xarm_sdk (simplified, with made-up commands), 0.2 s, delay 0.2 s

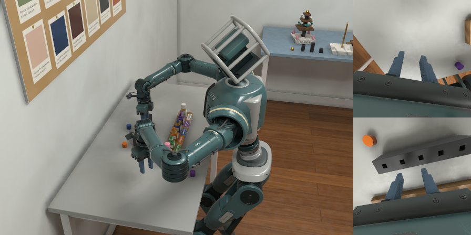R 484 -119 103, -1 0 -100, 0 -100 0, 41. L 361 269 134, 0 0 -100, -57 -82 0, 35. Base. Camera -51 1496 1208, 19 -82 -54, -98 -22 0
right.set_servo_cartesian([484.0, -118.6, 103.2, 179.9, 0.8, -0.1])
right.set_gripper_position(313)
left.set_servo_cartesian([361.3, 269.3, 133.7, 180.0, 0.2, -34.9])
left.set_gripper_position(271)
base.move(0.0, 0.0, 0.0)

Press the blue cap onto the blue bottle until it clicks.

right.set_servo_cartesian([581.5, -170.2, 76.0, 179.8, 0.2, -0.1])
left.set_servo_cartesian([361.2, 269.1, 133.7, 180.0, 0.2, -34.9])
base.move(0.0, -0.1, 0.0)
